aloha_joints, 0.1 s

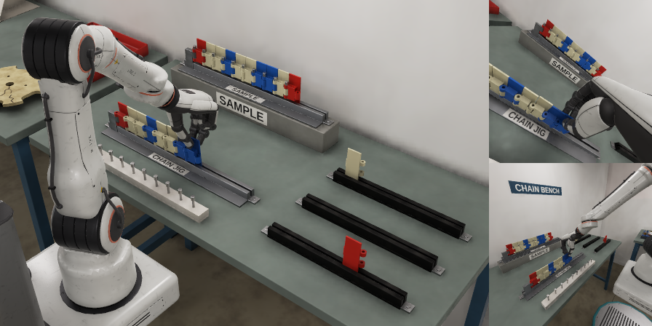R joints -27 -3 135 -67 23 73, 526 181 107, 8 -1 -100, 100 1 8, 3, tips 20 53 176, 33 78 177, 9 78 178, -14 61 79, -31 59 72. Torso joints 516. Base. Camera -471 -874 1097, 60 53 -60, 65 -76 -2
[-0.470, -0.058, 2.357, -1.162, 0.403, 1.279, 0.03, 0.020, 0.053, 0.176, 0.033, 0.078, 0.177, 0.009, 0.078, 0.178, -0.014, 0.061, 0.079, -0.031, 0.059, 0.072, 0.516, 0.000, 0.000, 0.000]

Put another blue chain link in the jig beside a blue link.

[-0.463, -0.083, 2.341, -1.069, 0.423, 1.165, 0.09, 0.020, 0.048, 0.176, 0.033, 0.084, 0.177, 0.009, 0.085, 0.178, -0.014, 0.060, 0.081, -0.031, 0.058, 0.074, 0.516, 0.000, 0.000, 0.000]
